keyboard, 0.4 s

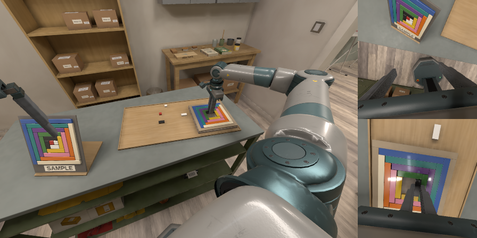R 199 536 632, 0 100 0, -19 0 98, 16. L -377 257 176, 0 100 0, 77 0 64, 128. Base. Head -40 44. Camera 1440, 0 69 72, 100 0 0

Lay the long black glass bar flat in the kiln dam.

R> a1 z15
